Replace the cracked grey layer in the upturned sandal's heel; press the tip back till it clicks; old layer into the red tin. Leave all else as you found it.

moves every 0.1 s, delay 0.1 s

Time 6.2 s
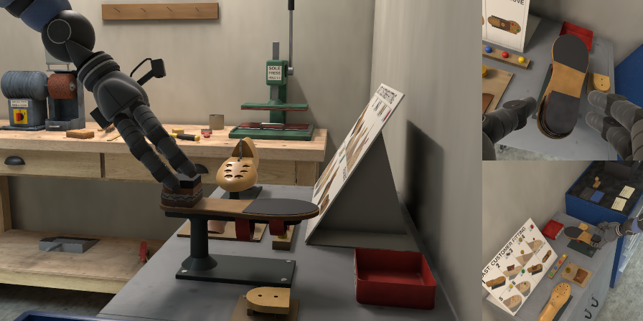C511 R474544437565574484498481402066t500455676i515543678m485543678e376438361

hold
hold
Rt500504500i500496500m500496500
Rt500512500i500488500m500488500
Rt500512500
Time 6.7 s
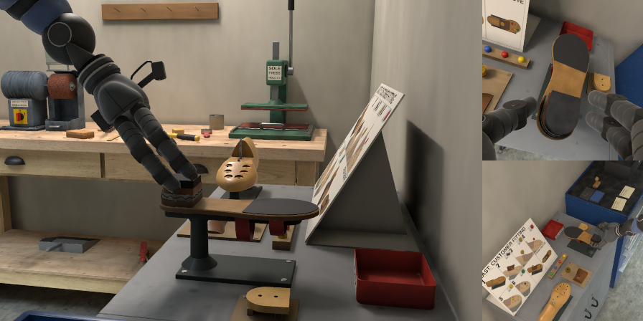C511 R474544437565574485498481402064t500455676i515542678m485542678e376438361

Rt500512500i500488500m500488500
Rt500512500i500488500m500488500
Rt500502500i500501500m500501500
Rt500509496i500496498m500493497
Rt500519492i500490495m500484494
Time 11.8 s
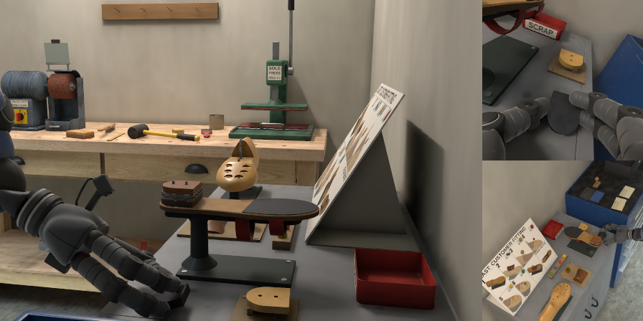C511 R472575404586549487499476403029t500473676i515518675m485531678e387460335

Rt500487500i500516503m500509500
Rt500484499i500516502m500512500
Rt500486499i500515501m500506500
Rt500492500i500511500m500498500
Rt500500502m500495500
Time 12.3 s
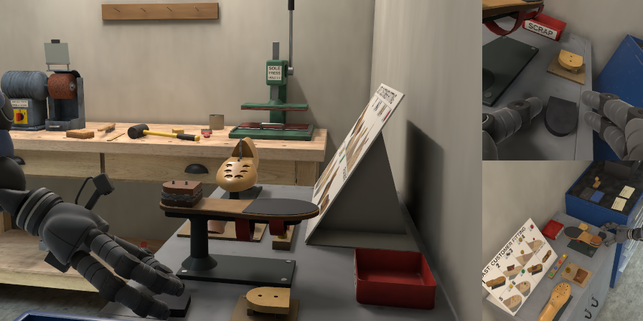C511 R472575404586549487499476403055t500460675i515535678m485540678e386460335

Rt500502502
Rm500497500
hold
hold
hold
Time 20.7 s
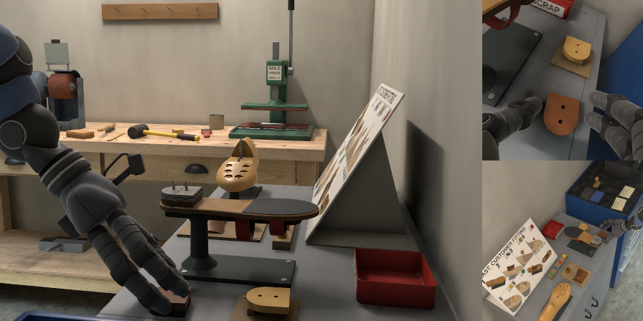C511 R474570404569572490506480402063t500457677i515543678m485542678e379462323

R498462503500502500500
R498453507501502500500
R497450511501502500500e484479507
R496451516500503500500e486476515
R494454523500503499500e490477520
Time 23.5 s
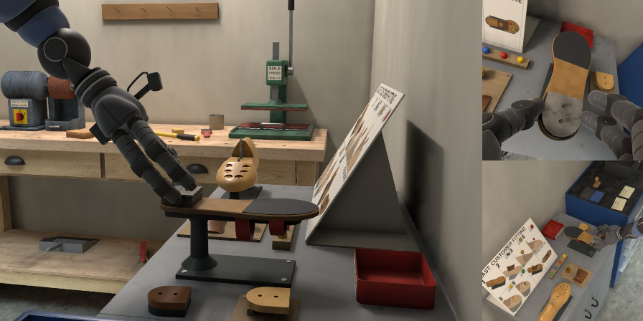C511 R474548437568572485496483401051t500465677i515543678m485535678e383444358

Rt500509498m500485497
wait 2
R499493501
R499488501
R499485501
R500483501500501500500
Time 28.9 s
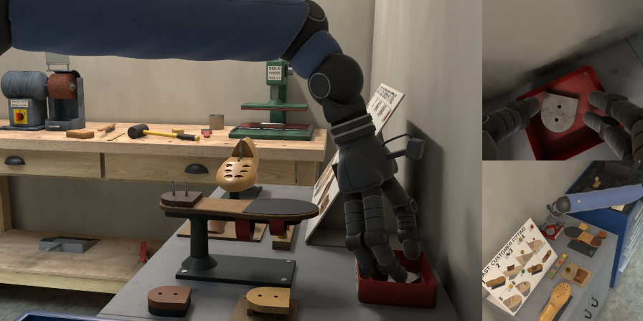C511 R552569419535592484439510422062t500458677i515543678m485541678e421489390

R494468498498497499500
R482470492496494498500
R470474485495490497500
R462477480494488496500
R457480478493487496500
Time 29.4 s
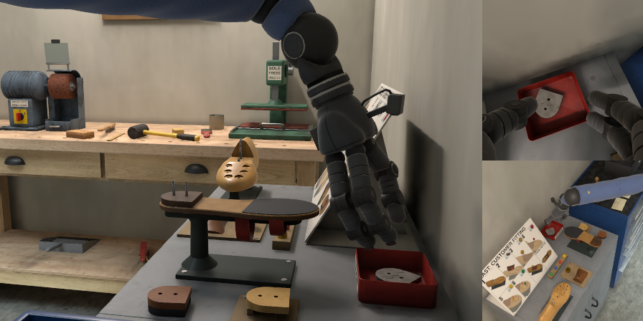C511 R544554414541589482449507414066t500455676i515543678m485544678e414476380

R455484478493486496500e467473444
R453487477494486496500
R451491477494486496500
R451496477493487497500
R452504479493487497500
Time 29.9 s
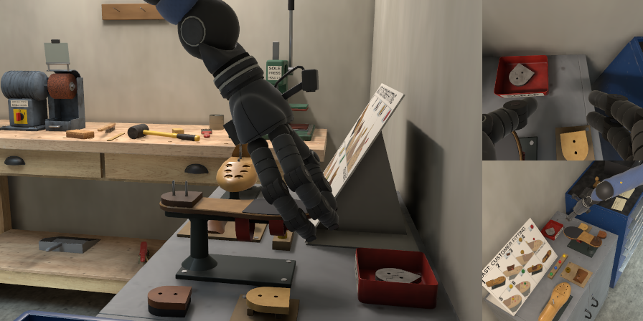C511 R518547402555582484473498404066t500455676i515543678m485544678e394461347

R455514482493486497500
R467527491493486496500e488519458
R484539502493487496500e507535468
R497538507495490497500e517541478
R503526508496493498500e514531487
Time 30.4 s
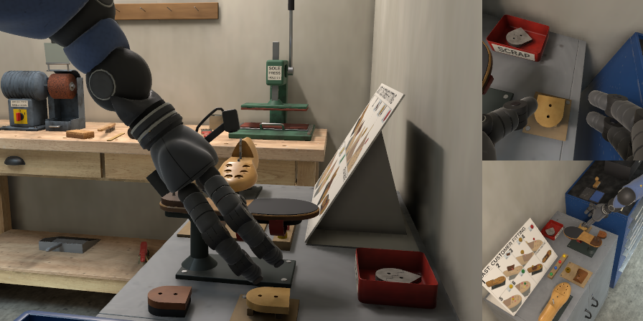C511 R502561397565575488497486401066t500455676i515543678m485544678e385467324

R502511506498496499500
hold
hold
hold
hold
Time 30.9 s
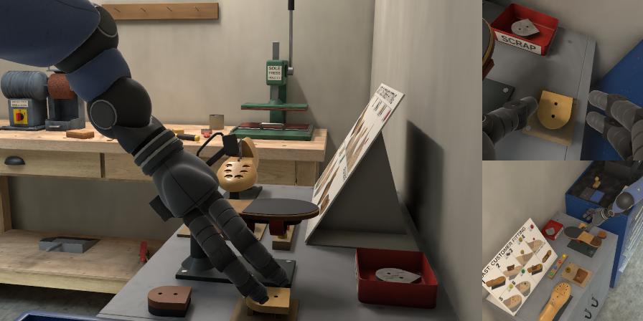C511 R503566398566574489502484401066t500455676i515543678m485544678e388474321

hold
R501502502
R502506503
R503509504
R503510504
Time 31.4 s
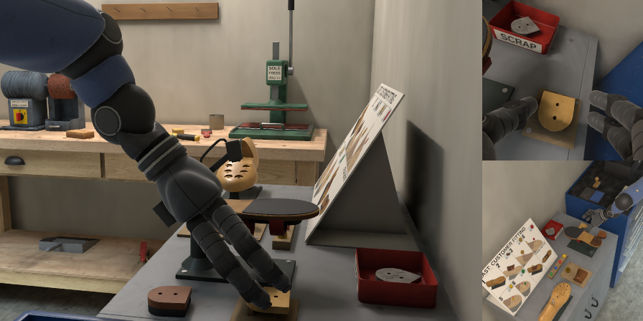C511 R504569399566574489502484401066t500455676i515543678m485544678e390476322

R503509504
R502507504
R501503503
hold
hold
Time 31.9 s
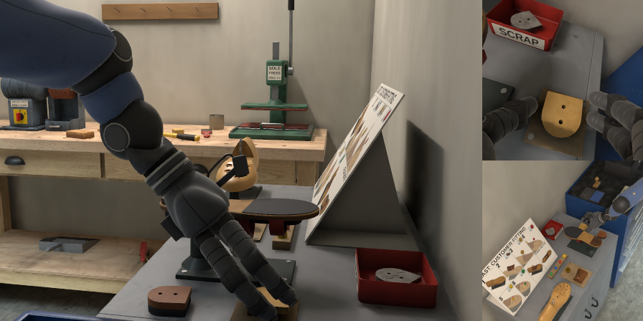C511 R506572400566574489502484401066t500455676i515543678m485544678e392477323

hold
hold
Rt500511500m500489500
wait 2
Rm500496500
Rt500504500m500494500
Rt500505500m500491500
Rt500506499m500489499
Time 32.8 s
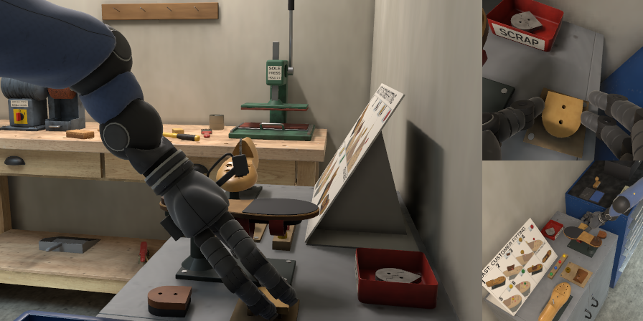C511 R506572400566574489502484401052t500465677i515543678m485535679e392477323

Rt500507499m500487499
Rt500508498m500486497
Rt500509497m500485496
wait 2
R497494499
R494489497
R491482495
R488477494500501500500
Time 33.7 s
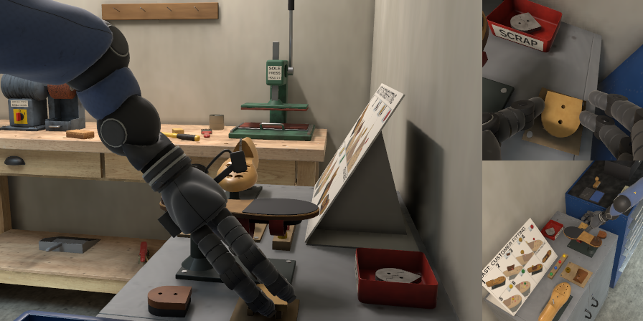C511 R504570399566574489502484401051t500465677i515543678m485533679e389476321

R482468495e484485493
R476461498
R470459504499501500500
R468463511499502501500
R468467519
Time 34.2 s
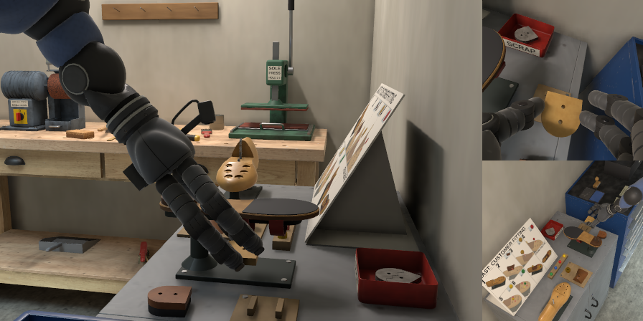C511 R494553397567574489501484401051t500465677i515543678m485533679e381468319

R467471526500501501500e490478514
R467475530500501500500e487468523
R467479533500502500500e485462530
R468483537e491469532
R469486539e490470536
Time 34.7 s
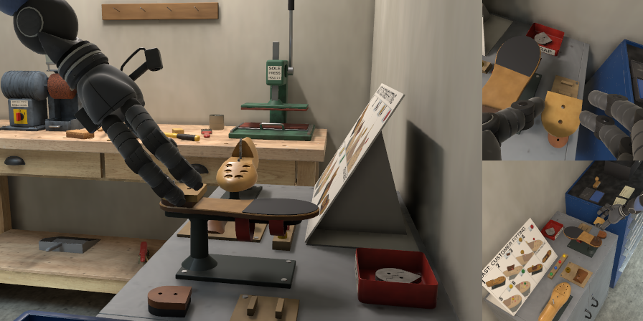C511 R476539411566574487498484401051t500465677i515543678m485533679e373451329

R472490540500501501500e488468540
R472493541e494475540
R476499542500501501500e503485538
R482504539e508491536
R492508528
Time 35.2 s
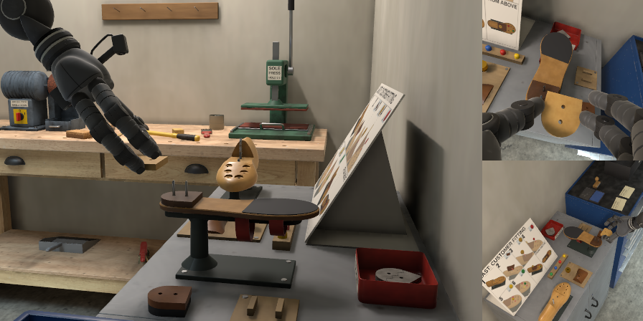C511 R460535435566574486496484401051t500465677i515543678m485533679e370435355

R500509514
R501505505500500500500
hold
hold
R499499501
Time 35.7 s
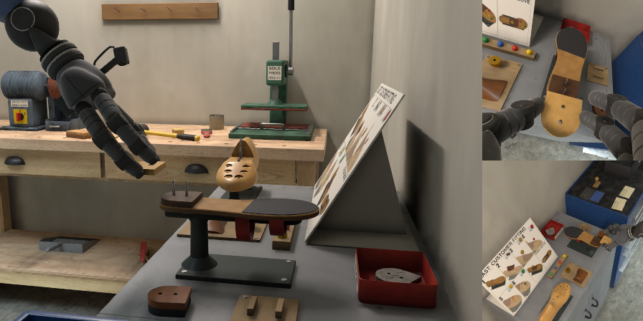C511 R460539440566574485496484401051t500465677i515543678m485533679e372435358

hold
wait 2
R499499501
hold
hold
R504499500
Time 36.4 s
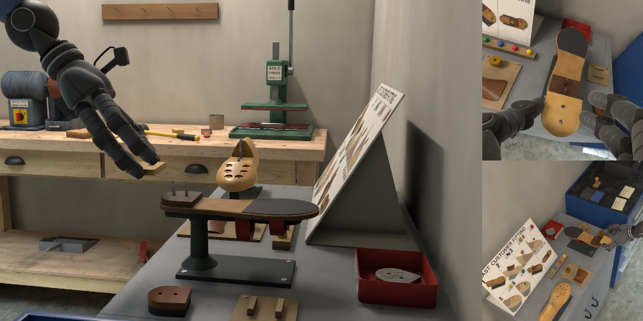C511 R460539440566574485496484401051t500465677i515543678m485533679e372436358

R510499498
R518500497499500501500
R523500496
R523499496499500500500
R520500497499500500500
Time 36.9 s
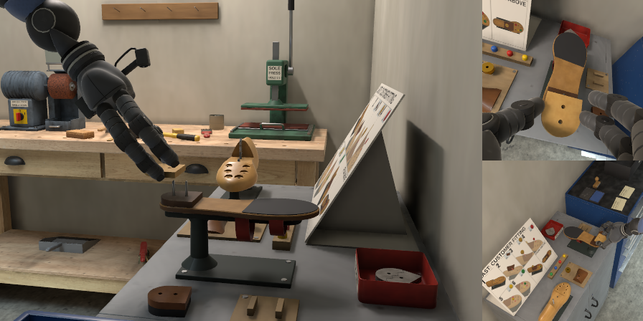C511 R470539438564575484496483402051t500465677i515543678m485533679e377439358

R512502499499500500500e506504504
R505503500
R500501501
hold
hold
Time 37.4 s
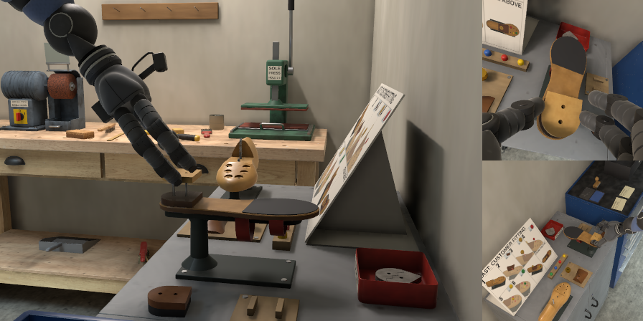C511 R474541437564575484496482402051t500465677i515543678m485533679e378440359

hold
hold
R498498502
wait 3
R499500501
R499502500
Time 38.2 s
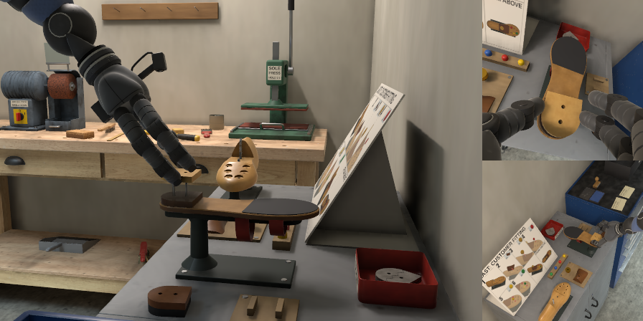C511 R474541437564575484496482402051t500465677i515543678m485533679e378440359

R499504500
R499506501
R499507501
R499508501
R499508501
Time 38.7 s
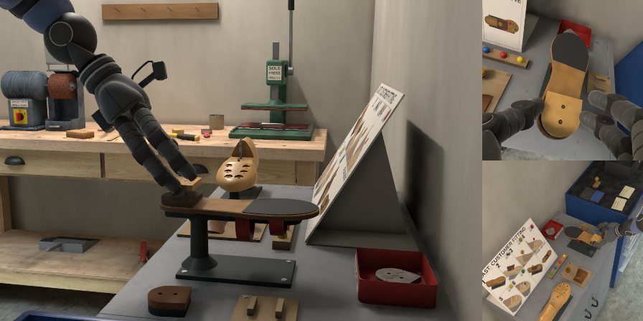C511 R474544437564575484496482402051t500465677i515543678m485533679e380441359

R499507501
hold
hold
hold
Rt500501500m500499500
R499499501t500499500m500499500
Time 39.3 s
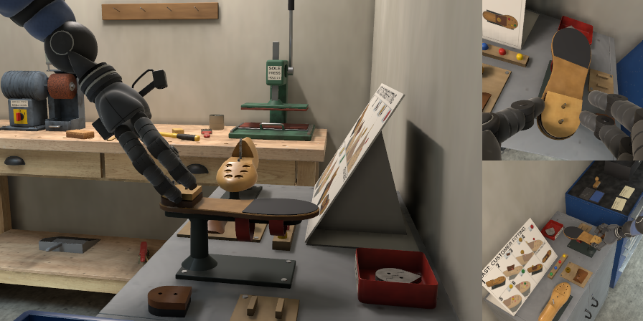C511 R474547437564575484496482402051t500465677i515543678m485533679e381442359

Rt500499500i500502500m500501500
Rt500498500i500503500m500502500
Rt500497500i500505500m500504500
R498497501t500492500i500506500m500510499
R496493502i500503500m500508499
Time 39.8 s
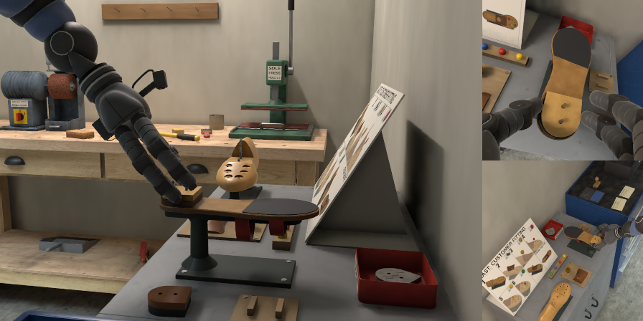C511 R474547437564575484496482402057t500462677i515546678m485536679e381442359

R493487502i500499500m500505499
R490479499i500496500
R489475493500499499500i500495500
R491478477500498498500e481496472
R496484462500498498500e480502459
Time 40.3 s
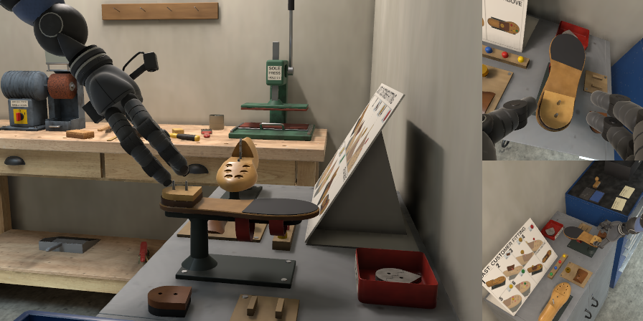C511 R471539436565574484497482402067t500455677i515546678m485544678e376439356

R500495456500497498500e484511452
R502507455500497498500e489518452
R504518459499497498500
R504526466499497498500
R504535474500498498500
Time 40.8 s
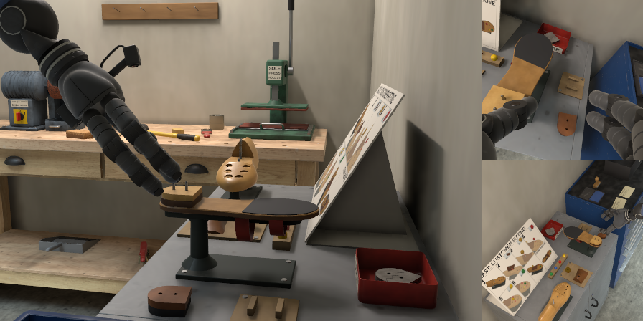C511 R471540413569572488502482402067t500455677i515544678m485544678e368445332

R503540482500498497500e510526476
R501542490500497497500e513523485
R500539498500497498500e516523489
R498530502500498499500e519527490
R499518503500499499500e517529488
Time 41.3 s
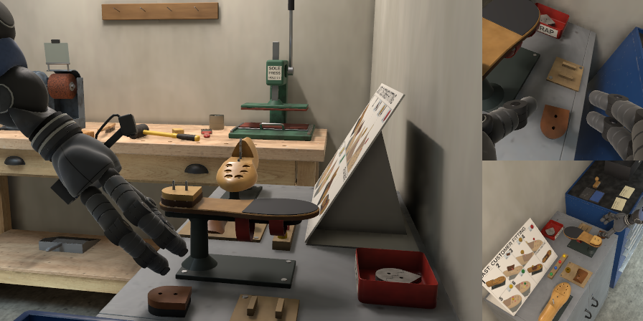C511 R473562404572569491506481402067t500455677i515544678m485544678e374457322

R499508502e510520490
hold
hold
hold
R499502501
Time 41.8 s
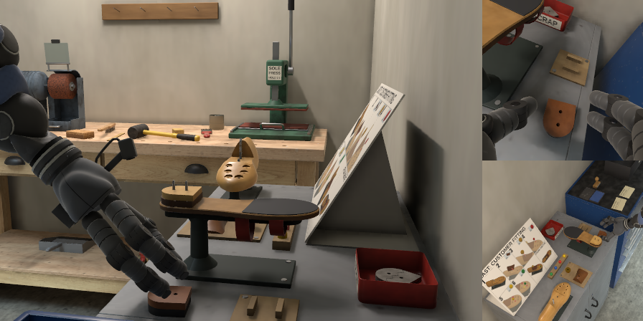C511 R473567404573568492506481402067t500455677i515544678m485544678e378464319

R499507500
R499509500
R500510500
R499509501
R499507501
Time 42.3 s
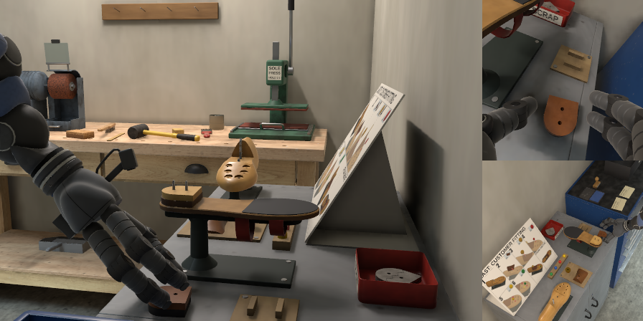C511 R473571404572568492506481402067t500455677i515544678m485544678e380467319

R499503501
hold
hold
Rt500511500m500488500
Rt500515500m500486500
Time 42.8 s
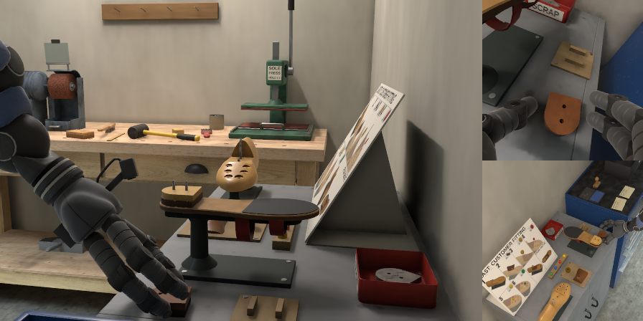C511 R473574404573568492506481402063t500457677i515544678m485542678e381468319

Rm500487500
hold
Rt500505499m500493499
Rt500507499m500489498
Rt500510498m500486497
Rt500511497m500483496
Rt500513497m500482496
Rt500514496m500482495
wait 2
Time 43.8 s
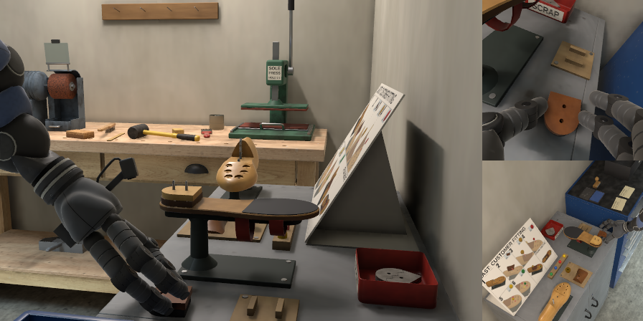C511 R473573404572568492506481402047t500469677i515544678m485532679e381468319

R499493501
R499487501
R499477501e491492498
R498469502500501500500e488486501
R496459506500502500500e486482505
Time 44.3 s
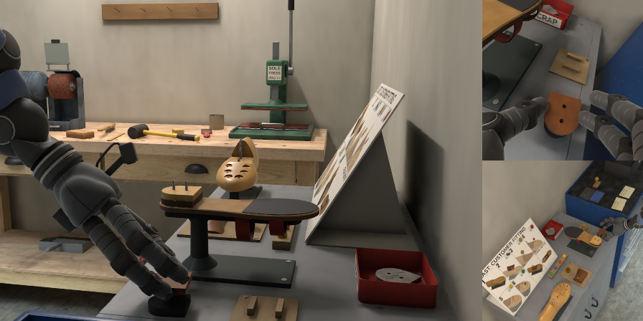C511 R473567404573568491506481402046t500469677i515544678m485532679e379465319

R495453510500503500500e486479509
R493450515500503500500e487476514
R490453520499503500500e489475519
R486461528499503500500e493474527
R483468535e496474533
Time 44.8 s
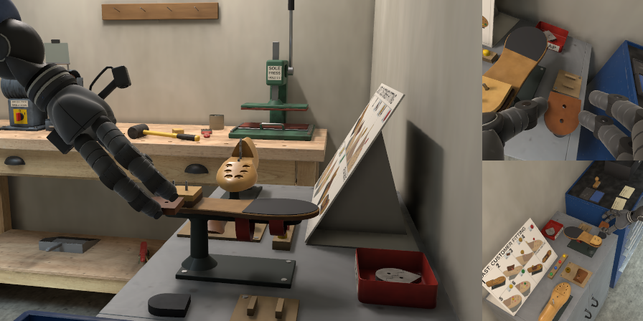C511 R469543411572568488501481402046t500469677i515544678m485532679e371452326

R480477541500503500500e498473541
R479488544500503500500e493466552
R481499546499503500500e496470556
R484505543e505484548
R492509530500501500500e510496532
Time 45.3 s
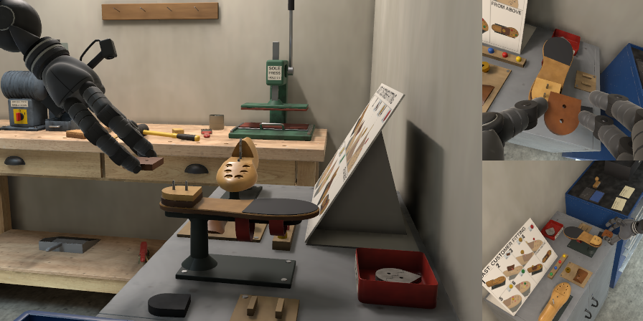C511 R459536437571568484496481402046t500469677i515544678m485532679e369434357

R500506516501501500500
R501503507
hold
hold
hold
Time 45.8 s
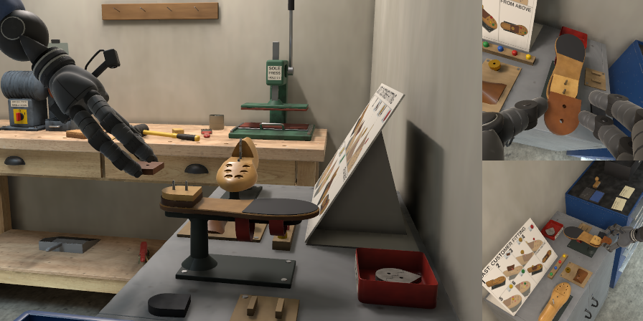C511 R459538441571568484495482402046t500469677i515544678m485532679e371433362

R505499500
R512500498499500501500
R518500497
R523500497499499500500
R524500496
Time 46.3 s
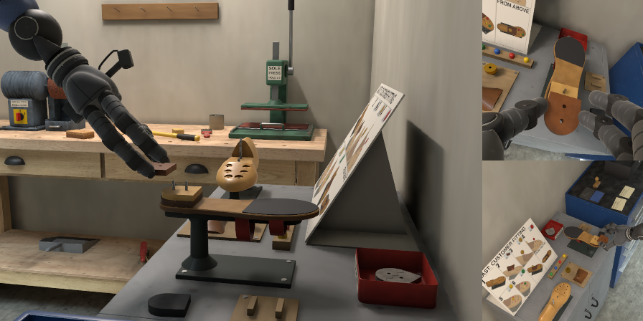C511 R465539440570569483496481402046t500469677i515544678m485532679e373435362

R521500496499500500500e508507499
R513502498
R505503501
R501502501
hold
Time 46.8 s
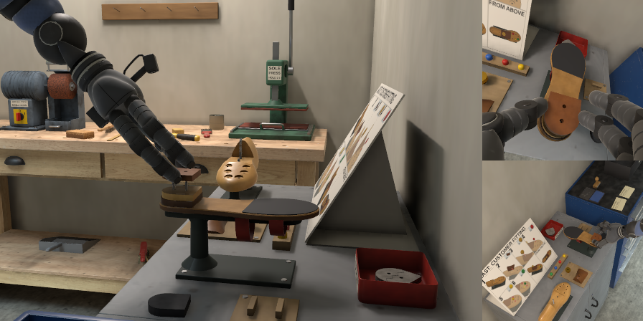C511 R474541438570569483496479402046t500469677i515544678m485532679e377438362

hold
hold
R499500500
R499502500
R499504501
R499505501
